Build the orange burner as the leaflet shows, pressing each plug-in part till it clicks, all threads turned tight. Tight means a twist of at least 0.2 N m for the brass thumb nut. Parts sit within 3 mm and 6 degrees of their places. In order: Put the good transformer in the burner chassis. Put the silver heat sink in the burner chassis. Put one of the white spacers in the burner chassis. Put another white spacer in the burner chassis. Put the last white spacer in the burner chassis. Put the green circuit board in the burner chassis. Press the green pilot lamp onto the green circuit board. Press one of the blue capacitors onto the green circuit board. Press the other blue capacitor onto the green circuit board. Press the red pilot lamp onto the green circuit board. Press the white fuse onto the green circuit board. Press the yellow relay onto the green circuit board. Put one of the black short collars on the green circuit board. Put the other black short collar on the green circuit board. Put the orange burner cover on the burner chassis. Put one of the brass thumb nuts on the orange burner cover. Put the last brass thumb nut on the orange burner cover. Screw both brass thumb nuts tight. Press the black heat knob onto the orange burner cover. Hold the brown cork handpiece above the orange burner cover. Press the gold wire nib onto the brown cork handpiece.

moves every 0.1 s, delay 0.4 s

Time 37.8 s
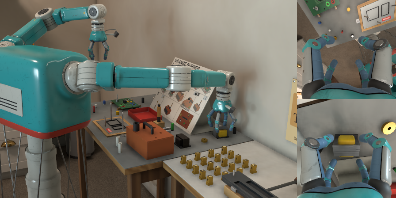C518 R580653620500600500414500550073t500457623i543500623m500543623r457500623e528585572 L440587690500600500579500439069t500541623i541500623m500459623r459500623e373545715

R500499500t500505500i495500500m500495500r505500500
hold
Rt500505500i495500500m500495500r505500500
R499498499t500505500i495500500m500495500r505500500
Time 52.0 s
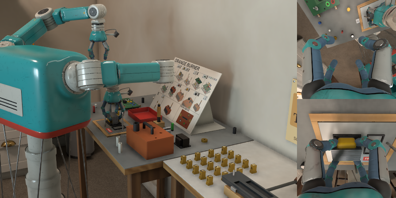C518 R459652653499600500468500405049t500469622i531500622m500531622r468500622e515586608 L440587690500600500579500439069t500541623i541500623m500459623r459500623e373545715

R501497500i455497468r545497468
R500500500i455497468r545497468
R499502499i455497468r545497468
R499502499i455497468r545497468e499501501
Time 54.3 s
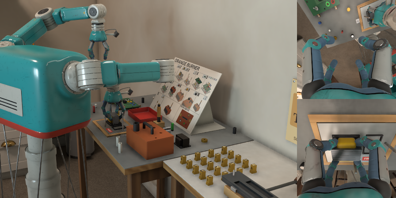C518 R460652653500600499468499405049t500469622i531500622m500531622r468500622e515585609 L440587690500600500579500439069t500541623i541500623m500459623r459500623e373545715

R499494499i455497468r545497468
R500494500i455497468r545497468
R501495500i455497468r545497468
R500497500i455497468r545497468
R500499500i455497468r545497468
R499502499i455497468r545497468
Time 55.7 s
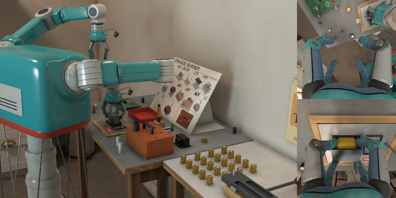C518 R460652653501600500468500405049t500469622i531500622m500531622r468500622e515585609 L440587690500600500579500439069t500541623i541500623m500459623r459500623e373545715

R498486500i455497468r545497468
R499484500i455497468r545497468
R500488499i455497468r545497468
R500494499i455497468r545497468
Ri455497468r545497468
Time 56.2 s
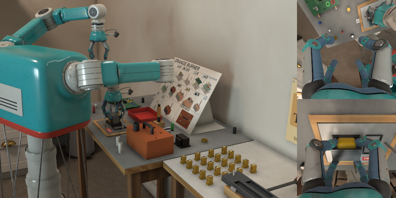C518 R460650654500600499468500405049t500469622i531500622m500531622r468500622e515584609 L440587690500600500579500439069t500541623i541500623m500459623r459500623e373545715

Ri455497468r545497468
Ri455497468r545497468
Ri455497468r545497468
Ri455497468r545497468
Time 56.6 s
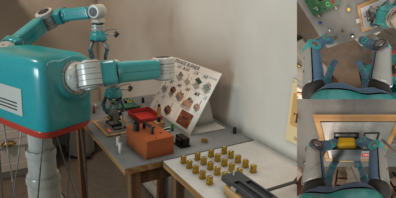C518 R459647654500600500468500405049t500469622i531500622m500531622r468500622e515583608 L440587690500600500579500439069t500541623i541500623m500459623r459500623e373545715

Ri455497468r545497468
R499497499i455497468r545497468
Ri455497468r545497468
Ri455497468r545497468
Ri455497468r545497468
R499501499i455497468r545497468
R499507499i455497468m500456470r545497468
R499508499i455497468r545497468
R499505499i455497468r545497468
R499502500i455497468r545497468
R499500499i455497468r545497468
R499500499i455497468r545497468
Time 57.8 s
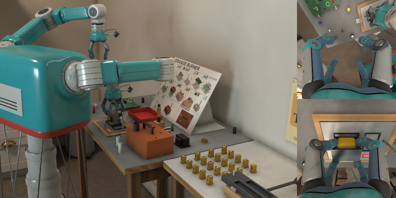C518 R459650653500600500468500405049t500469622i531500622m500531622r468500622e515585609 L440587690500600500579500439069t500541623i541500623m500459623r459500623e373545715

R500501499i455497468r545497468
Ri455497468r545497468
Ri455497468r545497468
Ri455497468r545497468
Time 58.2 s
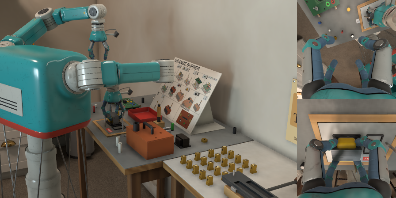C518 R459652653500600500468500405049t500469622i531500622m500531622r468500622e515586609 L440587690500600500579500439069t500541623i541500623m500459623r459500623e373545715

Ri455497468r545497468
Ri455497468r545497468
R499499500t500518494i473498489m500474489r527498489 Lt500492500i492500500m500508500r508500500
R499498500t500501500i499500500m500499500r501500500 Lt500488500i488500500m500512500r512500500
R499497499t500499500i501500500m500501500r499500500 Lt500488500
Rt500498500i502500500m500502500r498500500 Lt500488500i488500500m500512500r512500500
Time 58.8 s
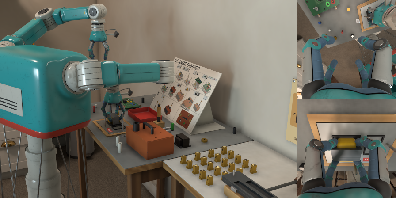C518 R459653653500600500468500405049t500469622i531500622m500531622r468500622e515586609 L440587690500600500579500439069t500541623i541500623m500459623r459500623e373545715

R500492499t500497500i503500500m500503500r497500500 Lt500497499i496500499m500504499r504500499
R500482499t500495500i505500500m500505500r496500500e501486500 Lt500491497i486500496m500514496r514500496
R499469499t500495500i505500500m500506500r495500500 Lt500499500i498500500m500502500r502500500
R499456499 Lt500492498i490500497m500510497r510500497
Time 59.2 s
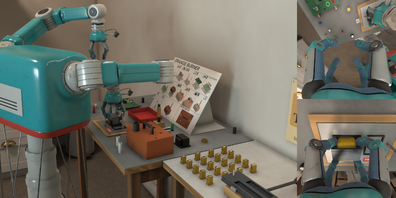C518 R459652653500600500468500405055t500465623i535500623m500534623r465500623e515586609 L440587690500600500579500439041t500527623i528500623m500472623r472500623e373545715

R500453498m500503500r498500500 Lt500501502i502500502m500498502r498500502
R500458498500499500500m500501500 Lt500497499i494500499m500506499r506500499
R499472499 Lt500490496i485500494m500515494r515500494
R499490500 Lt500502501i503500501m500497501r497500501
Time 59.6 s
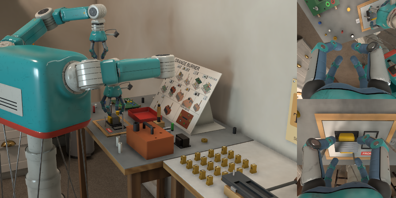C518 R459637654500600500468500405066t500460623i539500623m500539623r460500623e516578608 L440587690500600500579500439029t500521621i521500621m500479621r479500621e373545715

R500500500
hold
R499500499 Li506500502m500494502r494500502
hold
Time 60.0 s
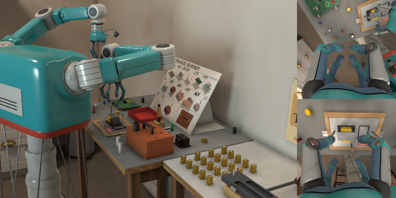C518 R459628653500600500469500405066t500460623i540500623m500540623r460500623e516571608 L440587690500600500579500439015t500516620i513500619m500487619r487500619e373545715

hold
B500500498
B500500490
B500500478
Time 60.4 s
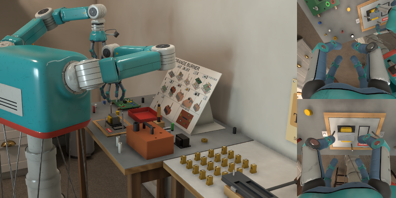C518 R459629653500600500469500405066t500460623i540500623m500540623r460500623e516571608 L440587690500600500579500439033t500524623i523500623m500477623r477500623e373545715

B500499465
L500498498 B500498456
R501499499 L501499499 B500497447
B500495440
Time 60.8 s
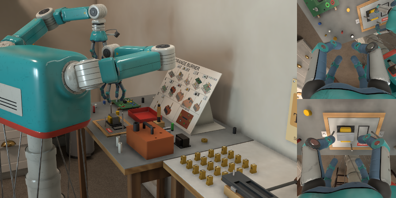C518 R461629651500600500465500406066t500460623i540500623m500540623r460500623e515571604 L443587688500600500576500435034t500524623i524500623m500476623r476500623e376545715

R501499500500501500500 B500493433
B500491430
B500488429
R500499499 B499485428
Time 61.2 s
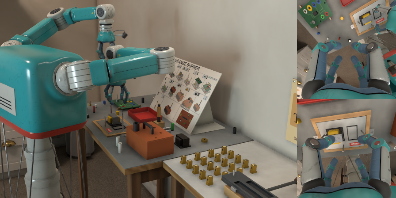C518 R467629640500600500451500413066t500460623i540500623m500540623r460500623e514571585 L454587680500600500566500425034t500524623i524500623m500476623r476500623e393545717

L500499499 B498483430
B498480433
B498477434
B499474439
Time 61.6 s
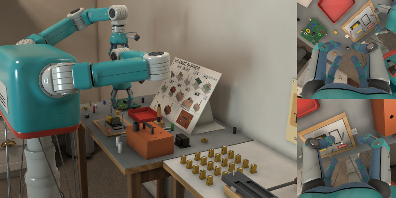C518 R474629622500600500430500428066t500460623i540500623m500540623r460500623e506571559 L472587664500600500545500411034t500524623i524500623m500476623r476500623e419545715

L500499500 B499472445
B500470455
B501468460
B502466468
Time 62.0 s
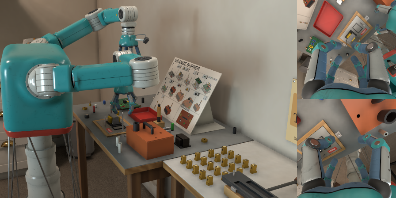C518 R475629608500600500419500442066t500460623i540500623m500540623r460500623e495571538 L481587650500600500528500404034t500524623i524500623m500476623r476500623e441545708

R500499500 B503465480
L498498501
hold
hold
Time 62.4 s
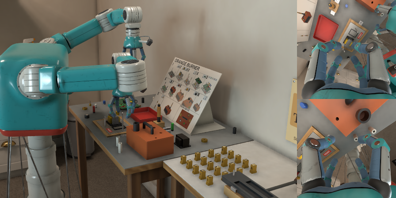C518 R475629599500600500413500451066t500460623i540500623m500540623r460500623e487571529 L485587640500600500517500402034t500524623i524500623m500476623r476500623e451545703

R499498501500499500500 L499499501
hold
hold
R499499500
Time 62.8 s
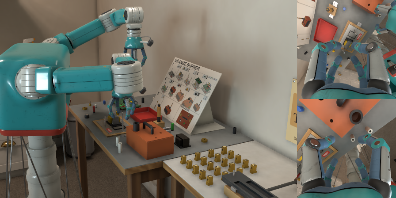C518 R475629598500600500412500453066t500460623i540500623m500540623r460500623e485571527 L485587639500600500516500401034t500524623i524500623m500476623r476500623e453545702

hold
hold
hold
R506497502500493500500t500499500i502500500m500501500r499500500 B500500500
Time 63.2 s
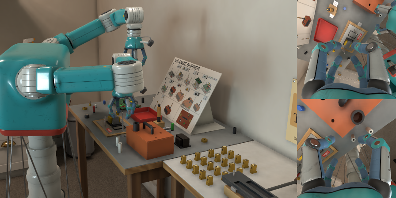C518 R475629599500600500412500452066t500460623i540500623m500540623r460500623e485571527 L486587639500600500516500401034t500524623i524500623m500476623r476500623e453545703

R512494505501485500500
R518493506502478500500
R526496511502471501500 L499498502
R530499513502467502500 L500500503500499500500
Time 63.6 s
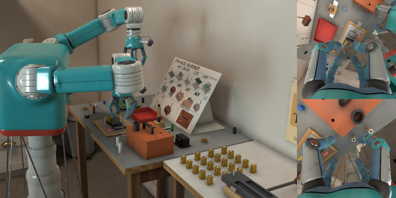C518 R476629599499600500414499448066t500460623i540500623m500540623r460500623e484571527 L486587639499600500516500401034t500524623i524500623m500476623r476500623e453545702

R528498510502467502500
R527498508502467501500 L498498498500500500500
R529500509502468501500 L501499498500501500500
R529502510501468502500
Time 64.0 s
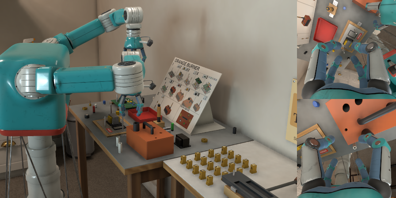C518 R487627604497600503442500418068t500459623i541500623m500540623r460500623e485573530 L485587640500600500517500401034t500524623i524500623m500476623r476500623e452545703

R528502510501467502500
R528503510501467501500 L498498500
R528505510500467501500
R528508511500467502500
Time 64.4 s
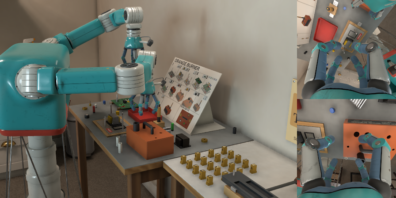C518 R500628608492600502487501401068t500459623i541500623m500540623r460500623e487576536 L486587639500600500516500401034t500524623i524500623m500476623r476500623e453545703

R528511511500468502500
R524516509500472502500
R518520507500478501500
R510519504500488500500
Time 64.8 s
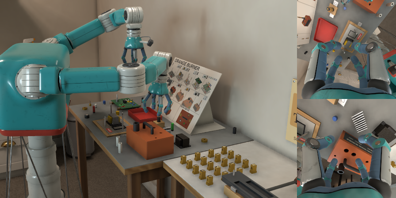C518 R512631613488599498536503407068t500459623i541500623m500540623r460500623e487578548 L486587639500600500516500401034t500524623i524500623m500476623r476500623e453545703

R504515501500496499500
R501508500
R499501500500500500500
hold
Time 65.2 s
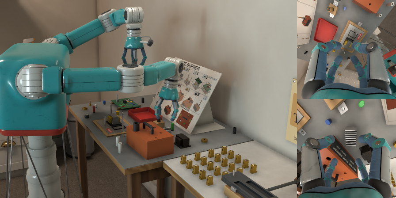C518 R521640616487599494564504423068t500459623i541500623m500540623r460500623e484582560 L485587639500600500516500401034t500524623i524500623m500476623r476500623e453545703

hold
hold
hold
R499498499
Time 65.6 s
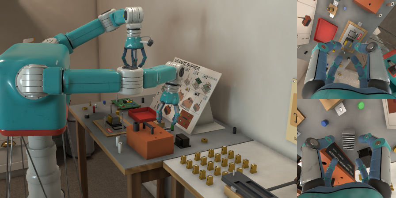C518 R521642616487599494564503424068t500459623i541500623m500540623r460500623e484583561 L485587639500600500516500401034t500524623i524500623m500476623r476500623e453545703

hold
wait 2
R500506500500499500500t500505500i495500500m500495500r505500500 L501501511500497500500
R501515500 L503504523500494500500
R500523501500499500500t500505500 L506510537500491500500
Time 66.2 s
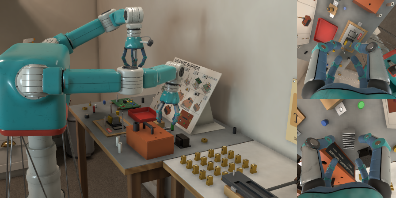C518 R521641616487599494564503423068t500459623i541500623m500540623r460500623e484583560 L485587639500600500516500401034t500524623i524500623m500476623r476500623e453545703

R500526501t500505500i495500500m500495500r505500500 L508514546500488500500
R499520500t500505500i495500500m500495500r505500500 L509517549500487500500
R499511500t500505500i495500500 L509518550500487500500
R499504500t500505500i495500500m500496500r505500500 L508518549500487500500
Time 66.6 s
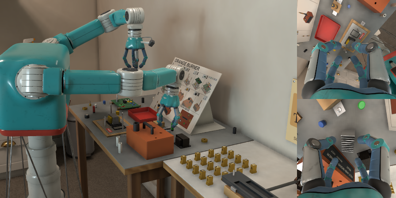C518 R521649616487599494565504424059t500464623i537500623m500536623r464500623e484586562 L487591652500600500527500404034t500524623i524500623m500476623r476500623e451547710

Rt500505500i495500500m500496500r504500500 L508518549500488499500
Rt500502500i495500500m500496500r504500500 L509518549500488499500
Rt500504499i494500499m500494499r506500499 L509519548500488500500e483508521
Rt500515494i478500492m500479492r522500492 L509520548500487500500
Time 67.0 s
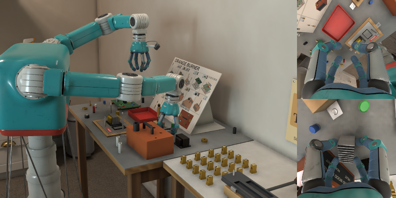C518 R521654616487599494565504424049t500469623i532500623m500532623r468500623e483590563 L491598671499600500543500410034t500524623i524500623m500476623r476500623e444552725

R499497500t500525488i466500482m500467482r534500482 L509519548500487500500
R498488500t500527485i463500477m500463478r537500477 L509520548500488500500
R497475500500501500500t500526486i463500478r535500479 L508520547501488500500
R492462502500504500500t500525487r534500480 L507519541501490500500
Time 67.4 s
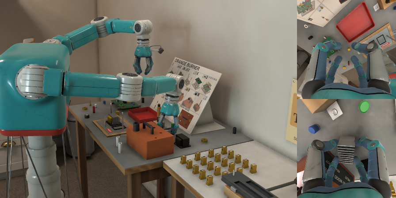C518 R521654616487599494565503424043t500472623i529500623m500529623r472500623e483590563 L495609695500600500562500421034t500524623i524500623m500476623r476500623e436557735

R486454505500507500500 L506517533500492499500
R478454508500511500500 L503515520500495499500
R471459512500515500500 L501512509500497500500
R464466514500519500500 L500506502
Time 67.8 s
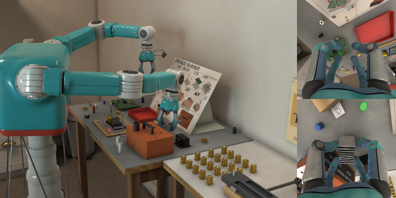C518 R520645616487599494563504423041t500474622i529500623m500529622r473500622e484585560 L498617713499600500573501431034t500524623i524500623m500476623r476500623e432562740

R459473516500522500500
R455481518500524500500
R454487519500526500500
R453495519500526500500
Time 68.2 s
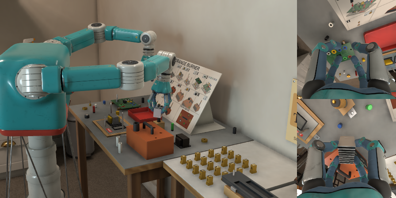C518 R508628621487599497545503411041t500474622i529500623m500529622r473500622e485576556 L500623719499600500576500435034t500524623i524500623m500476623r476500623e431565741

R453502520501526500500 L499499500
R454510519501525500500
R457518518500524500500
R466530514500519500500
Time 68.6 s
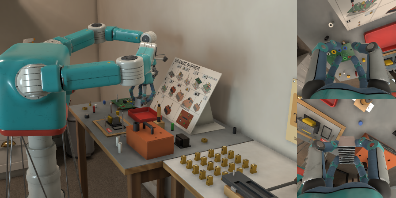C518 R488622630487599502509503400041t500474622i529500623m500529622r473500622e485573557 L500623719499600500576500435034t500524623i524500623m500476623r476500623e431565741

R476538510500514501500
R487539505
R496534502500502500500
R499526500
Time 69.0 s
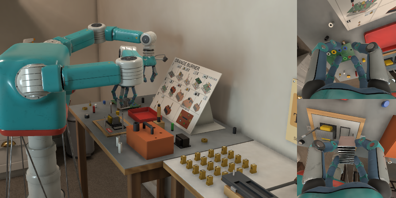C518 R470631637489599507475504403041t500474622i529500623m500529622r473500622e484576562 L499623719500600500576500435034t500524623i524500623m500476623r476500623e431565741

R499517499
R500507500
hold
L499498500
